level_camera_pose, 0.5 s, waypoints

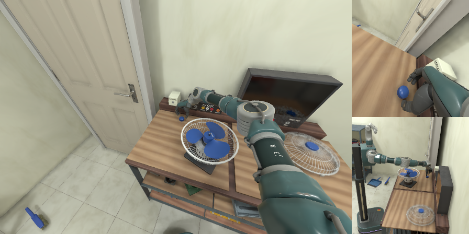R 43 535 612, 1 100 0, -82 0 57, 50, tips 15 14 124, 24 79 125, 6 79 126, -10 40 66, -21 39 60. Base. Camera 592, 0 67 74, 100 0 0
R511634403501600500418500557050t500500500i500500500m500500500r500500500l500500500 B500500500

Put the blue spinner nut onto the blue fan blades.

R510638403501600500419500558049r500500499l500500499
